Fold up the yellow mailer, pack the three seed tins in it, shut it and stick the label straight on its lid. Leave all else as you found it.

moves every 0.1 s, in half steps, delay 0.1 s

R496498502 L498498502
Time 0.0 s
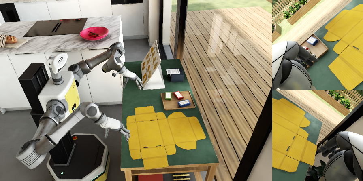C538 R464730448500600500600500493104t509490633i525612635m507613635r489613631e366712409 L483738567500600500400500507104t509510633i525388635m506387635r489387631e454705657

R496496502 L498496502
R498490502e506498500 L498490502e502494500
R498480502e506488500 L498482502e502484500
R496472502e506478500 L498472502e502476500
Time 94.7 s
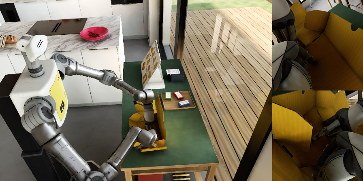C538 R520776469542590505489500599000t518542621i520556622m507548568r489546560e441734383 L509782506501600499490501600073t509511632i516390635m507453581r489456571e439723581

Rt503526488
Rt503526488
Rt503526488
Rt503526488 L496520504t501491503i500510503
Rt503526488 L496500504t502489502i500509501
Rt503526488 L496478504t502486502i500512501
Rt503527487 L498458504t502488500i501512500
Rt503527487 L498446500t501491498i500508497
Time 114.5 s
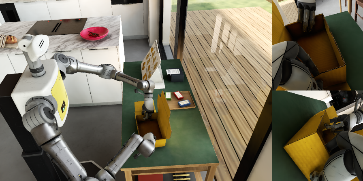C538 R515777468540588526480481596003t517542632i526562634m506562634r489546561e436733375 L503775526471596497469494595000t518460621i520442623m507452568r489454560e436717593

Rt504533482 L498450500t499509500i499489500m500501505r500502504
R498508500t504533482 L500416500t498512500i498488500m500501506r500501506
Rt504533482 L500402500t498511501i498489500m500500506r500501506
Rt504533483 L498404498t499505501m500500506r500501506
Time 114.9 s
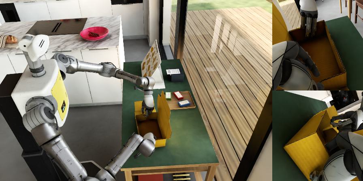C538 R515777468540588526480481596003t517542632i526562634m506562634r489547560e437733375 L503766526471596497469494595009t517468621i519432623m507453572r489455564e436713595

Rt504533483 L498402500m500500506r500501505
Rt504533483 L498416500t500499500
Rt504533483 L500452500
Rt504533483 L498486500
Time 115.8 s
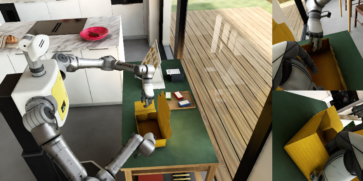C538 R515777468540588525480481596003t517542632i526562634m506562634r489547560e437733375 L503744526471596497469494595017t516472622i517426624m507452580r489456571e439704599

Rt504533483 Lt494529511i504470510m498469547
Rt504533483 L498500500t494531505i507475504m501443544
Rt504533483 Lm502448525
Rt504533483 Lt499510499i503494499m500469505
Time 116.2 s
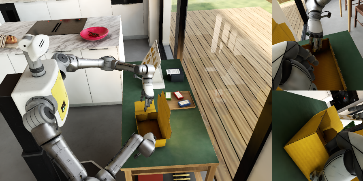C538 R515777468540588525480481596003t517542632i526562634m506562634r489547560e437733375 L503744526471596497469494595076t510500635i522394636m506422630r489456572e439704599

Rt504533483 Lm500485500
Rt504533483 Lm500492500
Rt504533483 L498500504500498498500t500498500i500503500m500505500
Rt504533483 L496502518497496490500t501495501i500507501m500512500
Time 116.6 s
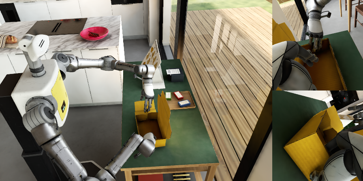C538 R515777468540588525480481596003t517542632i526562634m506562634r489547560e437733375 L503744526471596497469494595104t509510633i525388635m507388635r489456572e439704599

Rt504533483 L494504534496494479500t501492500i500509500m500512500
Rt504533483 L492504539496492477500t501491500i500510500m500510500
Rt504533483 L492504539496490477500t502490500i500510500m500509500
Rt504533482 L494504538496492477500t502490500i501510500m500510500
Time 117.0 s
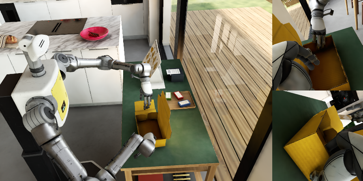C538 R515777468540588526480481596003t517542632i526562634m506562634r489547560e437733375 L502745531481598494465499594087t510502634i525397636m507401635r489456572e431706606

Rt504533482 L494506536496492477500t502490500i501510500m500510500
Rt504533483 L494506536496492477500t502490500i500510500m500511500
Rt504533483 L492508537496492477500t502489500i500510500m500511500
Rt504533483 L494506538496492477500t502489500i500510500m500505500
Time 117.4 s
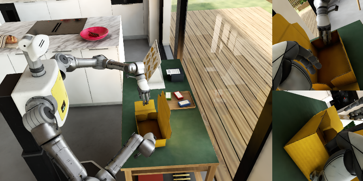C538 R515777468540588525480481596003t517542632i526562634m506562634r489547560e437733375 L502746539497600491460507591061t512490634i526411636m507414635r489456572e420709612

Rt504533483 L494506538496492477500t502490501i500505500m500505500
Rt504533482 L494506536496492477500t500498500i500505500
Rt504533482 L494508538498490478500t500497500
Rt504533483 L494508536496490477500t500496499i500503499m500502499
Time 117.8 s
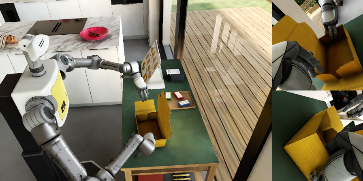C538 R515777468540588525480481596003t517542632i526562634m506562634r489547560e437733375 L502747547515598488456517588038t514477634i526421636m506423635r489456572e407711617

Rt504533483 L494506536496492477500t500501500i500501500m501500500
Rt504533483 L492508535496492477500t500499500
Rt504533482 L492508535496492477500t500494499i499503499m500503499r500500499
Rt504533482 L494510536496492477500t500501500i500501500m499500500r500501500
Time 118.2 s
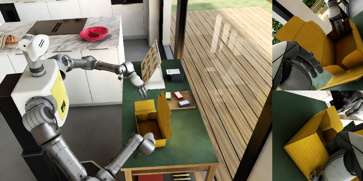C538 R515777468540588525480481596003t517542632i526562634m506562634r489547560e437733375 L501749556534593487454528584035t514476634i526424636m507425635r489456572e395714620

Rt504533483 L494516534496492477500t500501500i500499500
Rt504533483 L495530530494494477500m500498501
Rt504533482 L498544522494496479500
Rt504533482 L499556512494498485500
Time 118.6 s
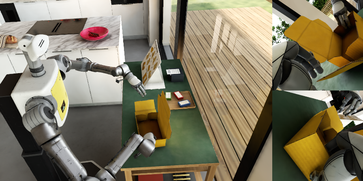C538 R515777468540588525480481596003t517542632i526562634m506562634r489547560e437733375 L501752563550586486455539581034t514475634i526424635m506425635r489457572e384718620

Rt504533482 L498560502493502491500
Rt504533483 L500556498493504493500
Rt504533483 L501544490494506495500
Rt504533483 L505516474494516495500
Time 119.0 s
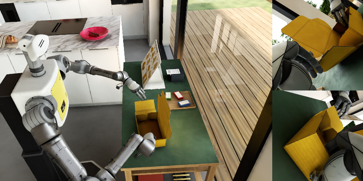C538 R515777468540588525480482596003t517542632i526562634m506562634r489547560e437733375 L501763565556581482459546579034t514475634i526424635m507424635r489457572e381721618

Rt504533482 L510486459497526492500
Rt504533482 L514464447497532492500
Rt504533482 L514458443497534494500
Rt504533483 L516466439496534496500
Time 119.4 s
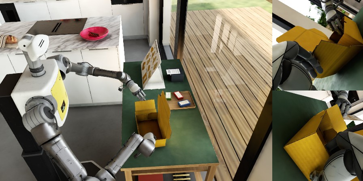C538 R515777468540588525480482596003t517542632i526562634m506562634r489547560e437733375 L503763557557576470475551582034t514475634i525424635m507424635r489457572e387724615

Rt504533483 L517482437496534496500
Rt504533483 L517502435496534496500
Rt504533483 L517514437496532498500
Rt504533483 L516518441496530498500
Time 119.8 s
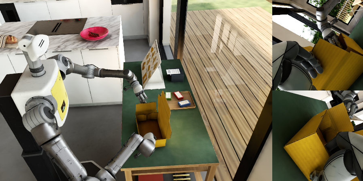C538 R515777468540588525480481596003t517542632i526562634m506562634r489547560e437733375 L506760543550573454499554584034t514475634i525424635m507425635r489457572e400728608

Rt504533482 L512514447498526500500
Rt504533482 L509510455498518500500
Rt504533482 L506508458500510500500e534500479
Rt503533483 L504510458504502500500
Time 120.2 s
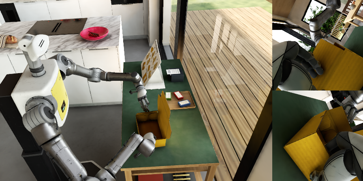C538 R515777468540588525480482596003t517542632i526562634m506562634r489547560e437733375 L509763532542571443515556581032t514475634i525429634m507425635r489457572e411730600

Rt504533482 L504514460512496503500t500502501i501490503m500498500
Rt503533482 L501520472524490505500i501491502
Rt503533483 L497520486532484503500t500499500i501498501m500501500
Rt503533483 L495520489534482504500t501492499i500505499m500504499r500499499
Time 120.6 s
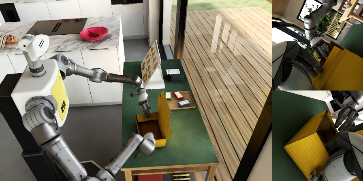C538 R515777468540588525480482596003t517542632i526562634m506562634r489547561e437733375 L510766525541577450513549586039t514477634i525421636m507423635r489457572e414729600

Rt503533483 L493520491534484504500t501490499i500508499m500505499r500499498
Rt503533483 L493520491534484502500t501491499r500499497
Rt503533483 L493520491534484502500t500493499
Rt503533483 L493520493534484504500t500494498
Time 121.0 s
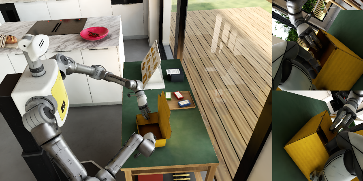C538 R515777468540588525480482596003t517542632i526562634m506562634r489547561e437733375 L509770524543587476501526596031t515474634i526425636m507428635r489456569e415725603

Rt503533483 L494518495532484503500t500491498i500503499m500503499r500500499
Rt503533483 L496512496526486501500t500491498i500504499r500500498
Rt503533483 L496510498522488502500t500491498i500504499m500503499
Rt503533483 L496512498520490502500t500490498r500500498
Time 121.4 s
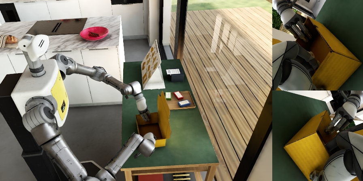C538 R515777468540588525480482596003t517543632i526562634m506562634r489547561e437733375 L509773525542591500491504599025t515470633i526428635m507430634r489456568e417727600

Rt503533483 L496512498518492502500t499490498i499504500m500502500
Rt503533483 L496506498510494501500t499489498m500502500r500499498
Rt503533483 Lt499488497i500505499m500504499r500499498
Rt503533483 Lt499490497i500504499r500499497
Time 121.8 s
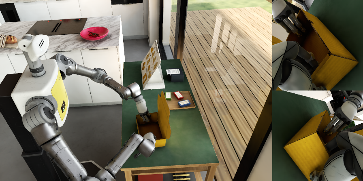C538 R515777468540588525480482596003t517542632i526562634m506562634r489547561e437733375 L508775525541590513485493599020t516467633i525430635m507432633r489456566e418728597

Rt503533483 Lt499485496i500506499m500505499
Rt503533483 L498504502t499484495m500506498r500500499
Rt503533483 Lt499482495i499507499r500500501
Rt503533483 Lt499481494i499508498m499507497
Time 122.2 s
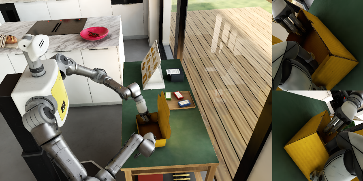C538 R515777468540588525480482596003t517543632i526562634m506562634r489547561e437733375 L508775525541590513485493599019t516467633i526431635m507433634r489455563e418729597

Rt503533483 Lt499480494m499508497
Rt503533483 Lt499479493i499509497m499509496
Rt503533483 L498504502498502500500t499478492
Rt503533483 L497504506490504499500t499477492i499509497m500510496
Rt503533483 L497502508484508498500t499476491i499510497
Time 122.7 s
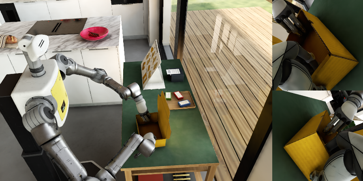C538 R515777468540588525480482596003t517543632i526562634m506562634r489547561e437733375 L508775525541590512485493599018t516467633i525432635m506434634r489454564e418728597

Rt503533483 L497502510480510498500t499475491m500510496
Rt503533483 L497502510478510498500t499476491i498511497m499511495r500500499
Rt503533483 L497500510478510498500t499476491i498512496m499512494
Rt503533483 L499500510478508498500t499476491i498515495m499514493
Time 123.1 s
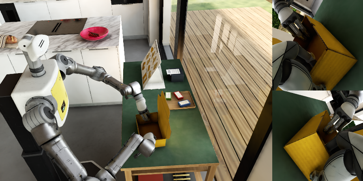C538 R515777468540588525480482596003t517542632i526562634m506562634r489547561e437733375 L508775526543590497492507599016t516464632i526431635m507433634r489455563e416726602

Rt503533483 L499500510480508498500t498476491i498516495m499515493
Rt503533483 L499498508484508498500t498476491r500500499
Rt503533483 L500498504490504499500t498476491i498516495m500517492
Rt503533483 L498498500t497476490i498514495m500516492
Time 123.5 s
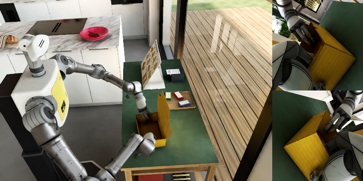C538 R515777468540588525480482596003t517542632i526562634m506562634r489547561e437733375 L508775527544588482499520598009t517460632i525434635m506435634r489455562e414723605

Rt503533483 Lt497476490i498511496m499515492
Rt503533483 Lt497474489i498512496m498516492r500499499
Rt503533483 L498500498t497476490i498510496m499514493
Rt503533483 L498504496504498500500t495483493i499507497m500511494r500499499
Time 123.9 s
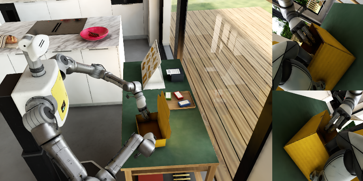C538 R515777468540588525480482596003t517542632i526562634m506562634r489547561e437733375 L508775527544588481499522598004t517458632i525438634m506438633r489454561e414723605

Rt503533483 L498510496506496501500t493489496i499504499m500509496
Rt503533483i497487495 L498514496t493492497i500502499m499507496
Rt503533483 L498518498502500502500t494495498i500501499m499506497
Rt503533483 L498522498t494496499i500501500m499505498
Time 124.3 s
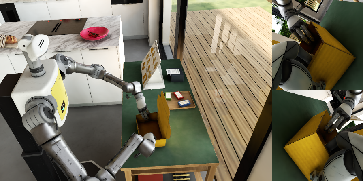C538 R515777468540588525480482596003t517542632i525562634m506562634r489547561e437733375 L508776527544588484497519598005t517459632i525438634m507438633r489453561e414724605

Rt503533483i498486494 L498522498t495496499i500499500
Rt503533483 L498518498t495496499i500499501m500504499
Rt503533483 L498520500t496496499i499501500m500503499
Rt503533483 L498522500t496496499m500502499
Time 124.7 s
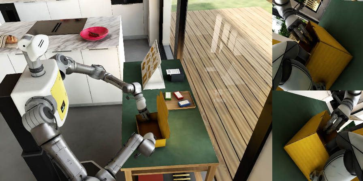C538 R515777468540588525480482596003t517542632i525562634m506562634r489547561e437733375 L508777527544588484498519598007t517461633i526437634m506439633r489453560e414724604

Rt503533483 L498524500t500495499m500500501
Rt503533483 L498526502t500495499
Rt503533483 L498526502t500495499
Rt503533483 Lt500495499
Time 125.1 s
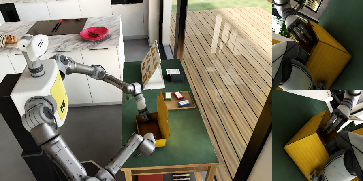C538 R515777468540588525480482596003t517542632i525562634m506562634r489547561e437733376 L508778527545588484498519598007t517461633i525438634m507438634r489453560e414725604

Rt503533483 Lt500495499
Rt503533483 Lt500495499
Rt503533483 Lt500496499
Rt503533483 Lt500496499
Rt503533483 Lt500496499
Rt503533483 L498524500t500496499
Rt503533483 L498516500t500496499
Rt501522490i499491497m500489495 L498508500t500497499
R498502500t500505498i500498499m500497499 L498502500t500499500
R498498500t500499500i500501500m500501500 L498496500t500501500i500499500m500499500
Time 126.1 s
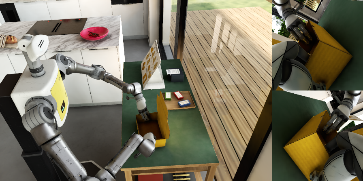C538 R515777468540588525480481596004t517542632i525562634m506562634r489547561e437733375 L508777527544588484498519598007t517461633i525438634m507438634r489453560e414725604

R498494500 L498494500
R498490498i500501500m500501500 L498490500t500501500i500499500m500499500r500499500
R498486498t500500499i500501500m500501500 L496484500t500501500i500499500m500499500
R496472500t500497500i500503500m500503500 L496474500t499504500i500496500m500496500
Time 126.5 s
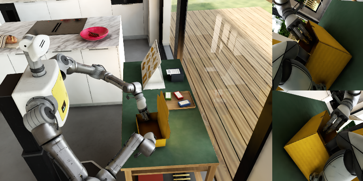C538 R516777468539589525480481596008t517540633i525564634m506564634r489547560e437733375 L508777527543589484497519598010t516463633i525436635m507437634r489453560e414724605

R496440500t498490501i500509501m500509500r500499504 L498448500t499508500i500492500m500491500r500502504
R494412497t498486501i500513500m500511500r500499506 L496426502t498510501i501489501m500489501r500503507
R487404493t498489501i500509501m500508501r500499506 L490418503t499508501m500492501r500503507
R477410486500502504500r500499506 L483416504r500501505
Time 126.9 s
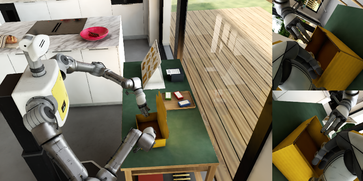C538 R515762468539588525480481596030t515529633i525575635m506575635r489545565e439729372 L508764527543589484497519598029t515472634i525426635m507426635r489455566e415720607

R468426479497510510500i500500501r500498505 L475420507m500498500r500501504
R465444472496518516500i500499500 L473432509t500501500i500499500
R469466473494524519500 L481462506
R474482477494526521500r500500501
